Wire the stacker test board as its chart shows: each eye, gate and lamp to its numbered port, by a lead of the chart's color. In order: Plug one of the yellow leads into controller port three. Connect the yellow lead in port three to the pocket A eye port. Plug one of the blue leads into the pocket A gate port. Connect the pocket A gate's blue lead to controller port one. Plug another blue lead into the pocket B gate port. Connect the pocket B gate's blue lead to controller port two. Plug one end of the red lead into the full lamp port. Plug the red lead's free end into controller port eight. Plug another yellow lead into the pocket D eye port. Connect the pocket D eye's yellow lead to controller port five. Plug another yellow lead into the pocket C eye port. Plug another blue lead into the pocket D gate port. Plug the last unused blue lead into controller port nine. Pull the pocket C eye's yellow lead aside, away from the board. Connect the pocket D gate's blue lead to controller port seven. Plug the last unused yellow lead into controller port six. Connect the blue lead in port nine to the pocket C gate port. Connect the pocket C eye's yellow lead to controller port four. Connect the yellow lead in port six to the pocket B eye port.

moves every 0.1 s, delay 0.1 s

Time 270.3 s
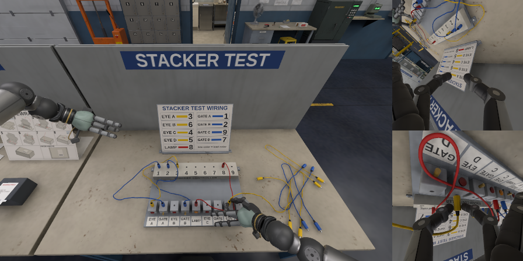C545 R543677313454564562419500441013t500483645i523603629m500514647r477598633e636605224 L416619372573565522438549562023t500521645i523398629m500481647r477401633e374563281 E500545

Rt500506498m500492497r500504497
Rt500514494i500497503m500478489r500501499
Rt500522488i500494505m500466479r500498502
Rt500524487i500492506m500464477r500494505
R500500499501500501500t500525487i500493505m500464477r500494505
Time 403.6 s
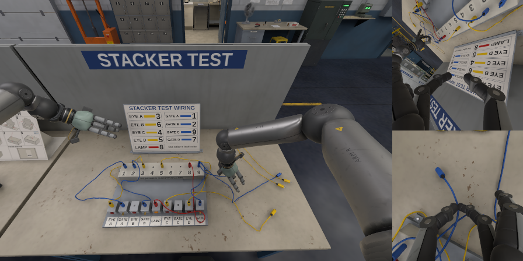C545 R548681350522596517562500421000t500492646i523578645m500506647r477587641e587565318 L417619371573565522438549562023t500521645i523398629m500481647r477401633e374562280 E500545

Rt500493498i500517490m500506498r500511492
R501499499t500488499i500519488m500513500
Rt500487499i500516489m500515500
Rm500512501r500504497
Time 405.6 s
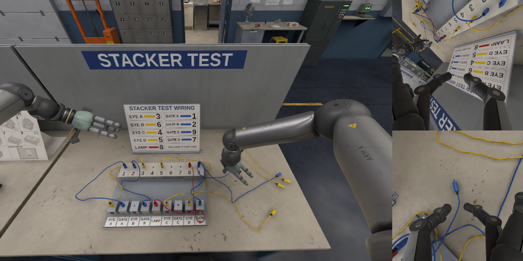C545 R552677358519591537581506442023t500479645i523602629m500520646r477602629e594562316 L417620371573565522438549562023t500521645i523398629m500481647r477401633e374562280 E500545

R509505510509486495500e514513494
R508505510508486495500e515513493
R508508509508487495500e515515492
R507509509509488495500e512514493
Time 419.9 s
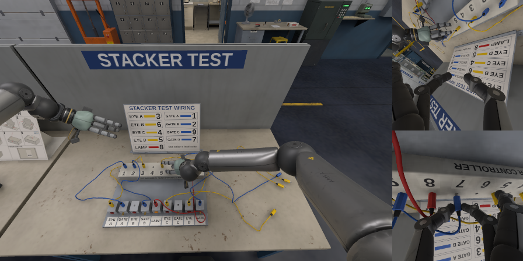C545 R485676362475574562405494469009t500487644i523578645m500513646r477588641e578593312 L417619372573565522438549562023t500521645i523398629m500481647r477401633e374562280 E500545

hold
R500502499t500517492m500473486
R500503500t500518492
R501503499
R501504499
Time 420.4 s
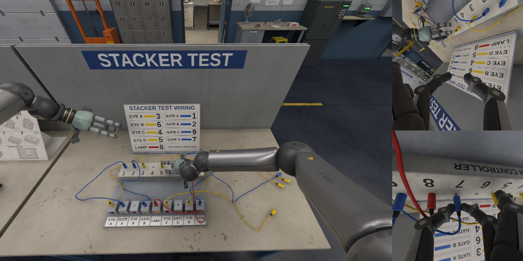C545 R484676362475574562405494469009t500487644i523578645m500513646r477588641e578593312 L417619372573565522438549562023t500521645i523398629m500481647r477401633e374562280 E500545

hold
hold
hold
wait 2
R501498499
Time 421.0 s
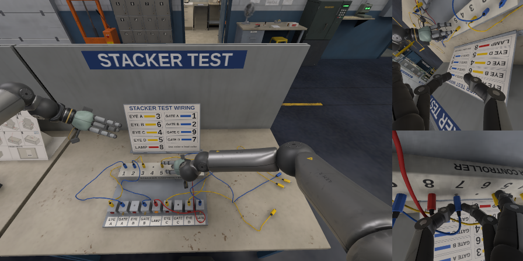C545 R484676362475574562405494469008t500487644i523578645m500513646r477588641e578593312 L417619372573565522438549562023t500521645i523398629m500481647r477401633e374562280 E500545

R501495499t500516492m500474487
R501495499
R501497499t500514494i500499501m500479490
R501499499t500508497m500486495
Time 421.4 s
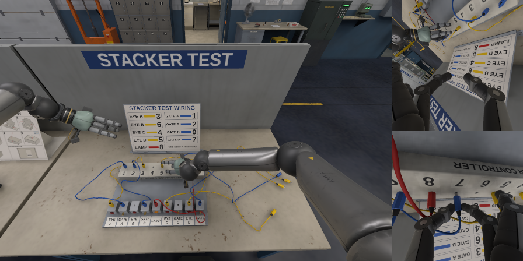C545 R485675361475575562405494469009t500487644i523578645m500513646r477588641e579592312 L417619372573565522438549562023t500521645i523398629m500481647r477401633e374562280 E500545

R501501499t500507498m500489496
R501502499
R501502499
R501502499t500508497m500487495
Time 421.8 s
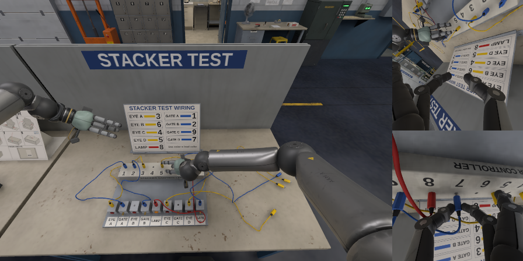C545 R484676362475574562405493469010t500486645i523577646m500514647r477588641e578593312 L417619372573565522438549562023t500521645i523398629m500481647r477401633e374562280 E500545

Rt500510496m500484494
Rt500512495m500482492
Rt500513494m500480491
Rt500515493m500478489
Rt500516493m500476488
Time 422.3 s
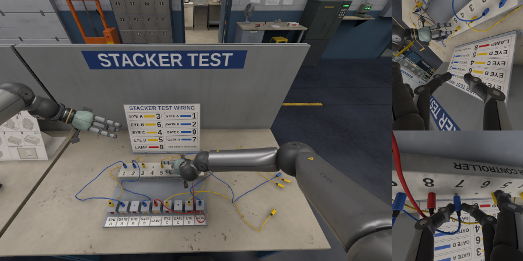C545 R484676362475574562405494469009t500486645i523577646m500513647r477588641e578593312 L417619372573565522438549562023t500521645i523398629m500481647r477401633e374562280 E500545

hold
hold
R501502499t500522489i500501499m500467481r500501499
R501503499t500524488m500465479
R502504499t500524487m500464478r500499500
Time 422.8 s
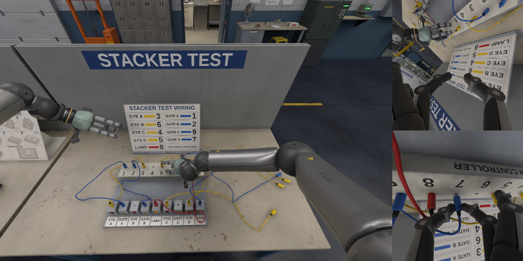C545 R484676362475574562405494469008t500487644i523577645m500513646r477588641e578593312 L417619372573565522438549562023t500521645i523398629m500481647r477401633e374562280 E500545

R502506499r500497502
R501508499500500501500r500495503
R501509499
R501511499r500498501
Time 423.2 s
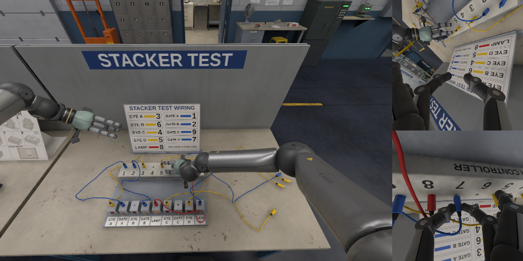C545 R484677363475574563405493470008t500488644i523578645m500514646r477585642e578593312 L417619372573565522438549562023t500521645i523398629m500481647r477401633e374562281 E500545

R501513499
R501512499r500499500
hold
Rr500498501
Rr500497501
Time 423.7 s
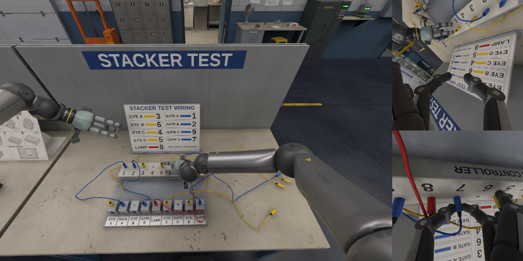C545 R484678363475574563405493470008t500488644i523578645m500514646r477581644e577594312 L417619372573565522438549562023t500521645i523398629m500481647r477401633e374562281 E500545

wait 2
R501504499t500520490i500502499m500467481r500501500e497498501
R502500498t500509496i500510495m500481491r500511494
R501499499t500496500i500518490m500499498r500519488
Rt500491501i500518489m500506500r500518488
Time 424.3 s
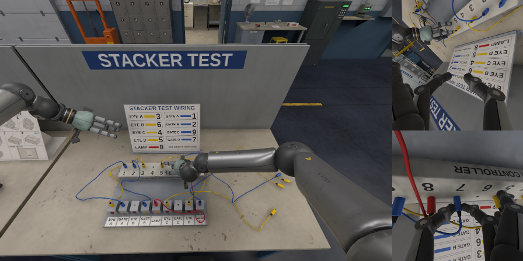C545 R484678362475574562405493469010t500486644i523586641m500514646r477589640e577593312 L417620372573565522438549562023t500521645i523398629m500481647r477401633e374562280 E500545

Rt500491501i500513491m500507501r500513490
R502499498t500492501i500510492m500507501r500507494
Rt500494500m500503500
R503500498500500500500t500495500r500504496
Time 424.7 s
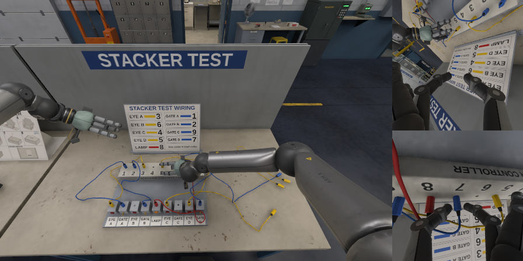C545 R484678362475574562405493469023t500479645i523600631m500520647r477599632e578593312 L417619372573565522438549562023t500521645i523398629m500481647r477401633e374562280 E500545

R506499489496500498500m500499500r500504496
R510497479491500497500
R511490473487500496500
R511483474485500494500t500501500
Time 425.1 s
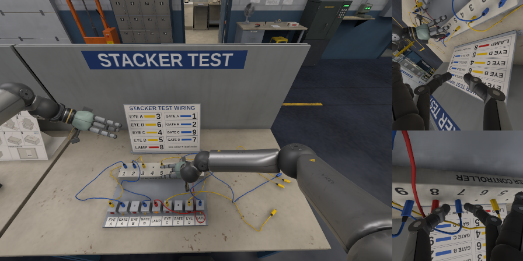C545 R488676354478582553405494470027t500476645i523603629m500520647r477599632e580595310 L417619372573565522438549562023t500521645i523398629m500481647r477401633e374562280 E500545

R508473482485500494500t500503500e487493505
R506465490486500494500e484484510
R512458496490499493500e489470515
R522457497493497492500e498453519
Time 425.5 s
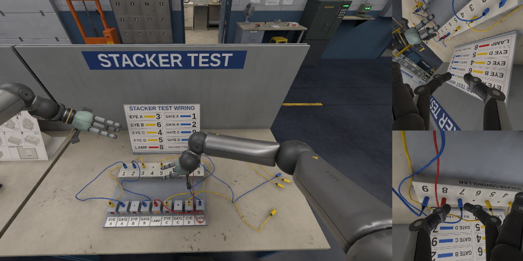C545 R492663349486592537405497469024t500478645i523603629m500520647r477599632e577588314 L417620372573565522438549562023t500521645i523398629m500481647r477401633e374562280 E500545

R536467497494495491500e510447516
R548481497493495490500e518450510
R553491497492495491500e521454505
R554496497492494491500e519455502
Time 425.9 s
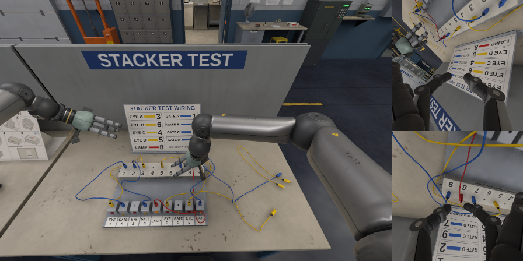C545 R508654348495596529407506463024t500478645i523603629m500520647r477599632e582572318 L417619372573565522438549562023t500521645i523398629m500481647r477401633e374562280 E500545

R552498497492493491500e517460499
R553498497492494491500e516468497
R552499496492494491500e517481495
R554500496492494491500e518488494
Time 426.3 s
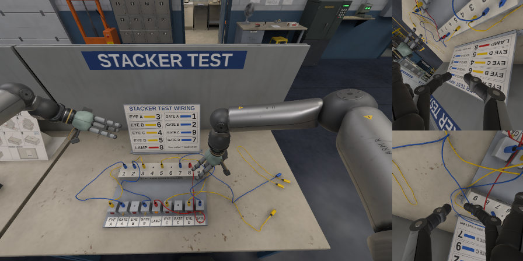C545 R531655347507598518412514454024t500478645i523603629m500520647r477599632e591555318 L417620371573565522438549562023t500521645i523398629m500481647r477401633e374563280 E500545

R554499497492494492500e517484493
R554500497492494492500e513484494
R552499496492494492500e515491493
R552499497491494493500e515495493
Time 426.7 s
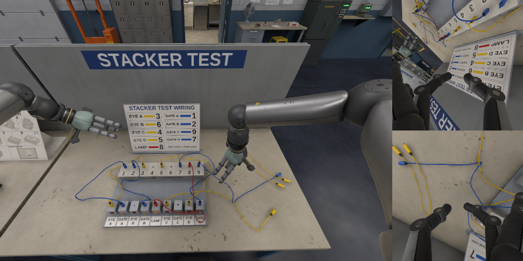C545 R555654346518598507419519444024t500478645i523603629m500520647r477599632e599548314 L417619371573565522438549562023t500521645i523398629m500481647r477401633e374563280 E500545

R553501496491494493500e512497494
R554499497491494492500
R554500496491494493500
R553500496491494493500
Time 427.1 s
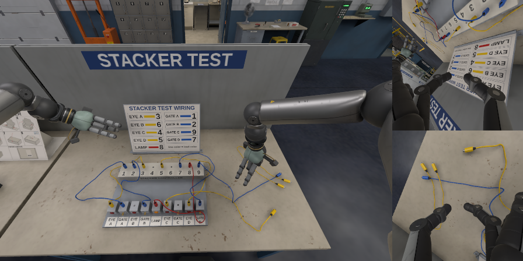C545 R581654344530595494428518433024t500478645i523603629m500520647r477599632e607546310 L417619371573565522438549562023t500521645i523398629m500481647r477401633e374562280 E500545

R554500496490494493500
R554501496490495493500
R552506496490495494500e499505501
R549514496490494494500e493510505
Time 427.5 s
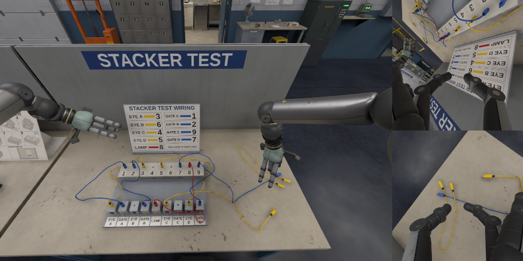C545 R604655343540590482435514425024t500478645i523603629m500520647r477599632e610546309 L417619372573565522438549562023t500521645i523398629m500481647r477401633e374562280 E500545

R533528498490494494500
R519543498490495494500
R508550499490495494500
R502547499491496495500
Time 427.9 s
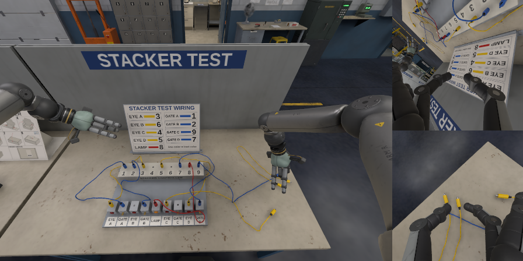C545 R614671343549582471442506419024t500478645i523603629m500520647r477599632e599561314 L416619372573565522438549562023t500521645i523398629m500481647r477401633e373562280 E500545

R499539499494497497500
R500526498498498498500
R502512498500499499500
R502503498
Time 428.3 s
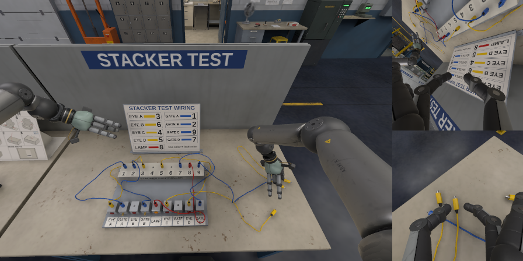C545 R614684342553579468445503417024t500478645i523603629m500520647r477599632e589574316 L417619371573565522438549562023t500521645i523398629m500481647r477401633e374562279 E500545

hold
hold
hold
hold
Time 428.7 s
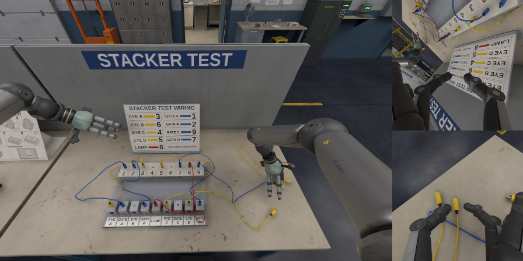C545 R614684343553579468445503417024t500478645i523603629m500520647r477599632e589574316 L417619371573565522438549562023t500521645i523398629m500481647r477401633e374562280 E500545

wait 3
R501500498
hold
R501500498
hold
hold
R504509499500497500500
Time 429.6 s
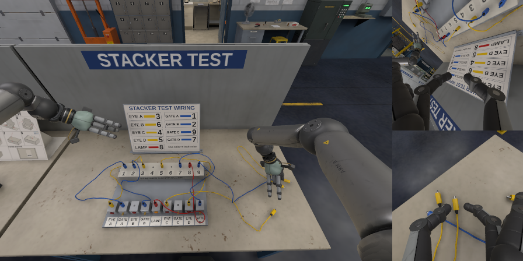C545 R614684342553579468445503417024t500478645i523603629m500520647r477599632e589574316 L417619371573565522438549562023t500521645i523398629m500481647r477401633e374562280 E500545

R506518500500494500500
R505520500500495500500e491523496
R503516500500497500500e493523494
R502514499
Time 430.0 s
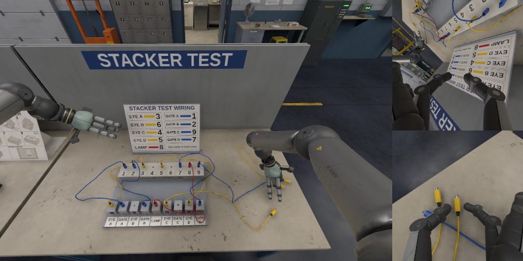C545 R615692343555579471450503413024t500478645i523603629m500520647r477599632e587582314 L417619371573565522438549562023t500521645i523398629m500481647r477401633e374562280 E500545

R501512498
R501507498r500505495
Rr500505495
hold
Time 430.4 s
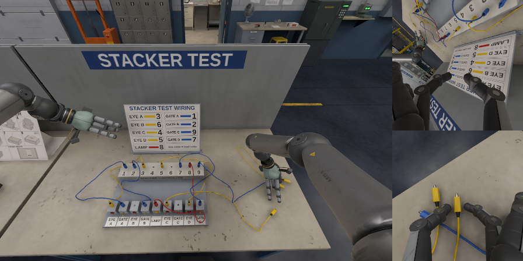C545 R616694344555578471450502413024t500478645i523603629m500519646r477601631e585586314 L417619372573565522438549562023t500521645i523398629m500481647r477401633e374562280 E500545

Rt500501500r500505495
Rr500505495
Rr500505495
Rt500502500i500499501m500497500r500501499
Rt500505499i500497503m500492498r500498502
Rt500509497i500494505m500486495r500494505
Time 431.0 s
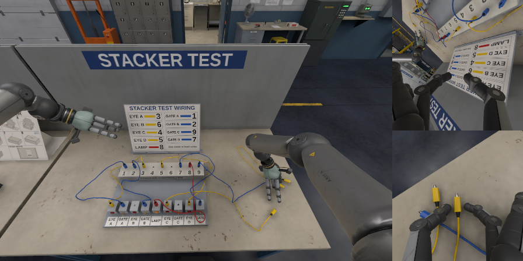C545 R616694344555578471450503413023t500479645i523603629m500520646r477603629e585585314 L417619372573565522438549562023t500521645i523398629m500481647r477401633e374562281 E500545

Rt500515494i500493506m500479491r500492507
Rt500517494i500493505m500480491r500492507
Ri500494505m500485494r500493506
Ri500493505r500492507
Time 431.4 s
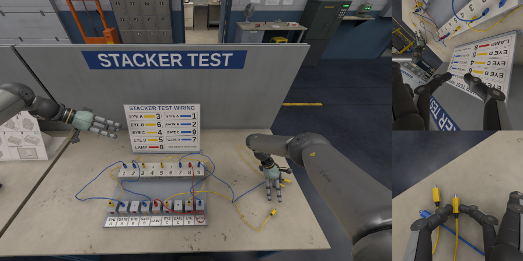C545 R616694344555578471450503413008t500483643i523595636m500509643r477602630e585585314 L417619372573565522438549562023t500521645i523398629m500481647r477401633e374562280 E500545

Rt500514495i500493504m500484493r500491507
Rt500515495r500491507
Ri500495503m500483492
Ri500493504r500494505
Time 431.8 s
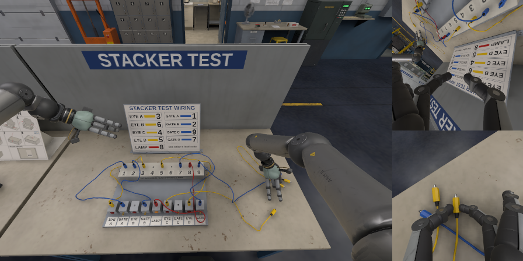C545 R616694344555579471450502413008t500484643i523587640m500509643r477601631e585585314 L417619372573565522438549562023t500521645i523398629m500481647r477401633e374562280 E500545

R501504498
hold
hold
Ri500498501m500481491
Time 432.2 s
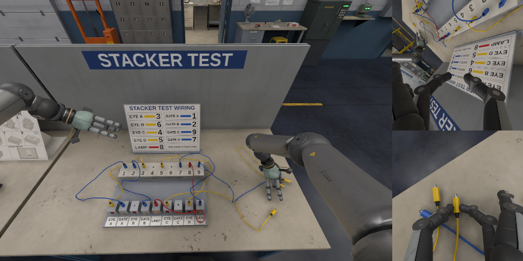C545 R616694344555579471451502413008t500484644i523580644m500510644r477601630e585585314 L417619372573565522438549562023t500521645i523398629m500481647r477401633e374562280 E500545

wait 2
R497492498502500500500
R492480498504501501500
R482469500509503501500i500499500r500494505
R469465501513504502500t500509496m500488495r500494505
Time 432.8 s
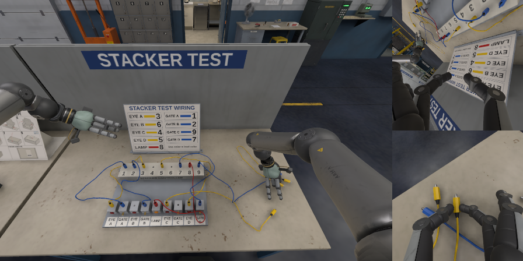C545 R613689343554580474450506414008t500484644i523580645m500510644r477596635e592575314 L417619371573565522438549562023t500521645i523398629m500481647r477401633e374562280 E500545

R459465503516504502500t500505498i500499500m500494498r500493505
R455469503516505503500t500507497i500498500m500492497
R455474503515505504500t500506498m500492497e503478501
R454473504516506505500t500505498m500493497e498478503
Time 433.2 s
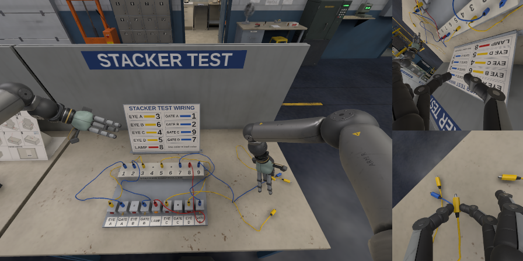C545 R598676345550586489445521419009t500484644i523578645m500511644r477588641e598565314 L417619371573565522438549562023t500521645i523398629m500481647r477401633e374562280 E500545

R455474504515506505500e493478504
R455473504515506505500i500501500e489477505
R455473503515506506500t500506498m500492497e486479505
R455473504515505507500e483476505
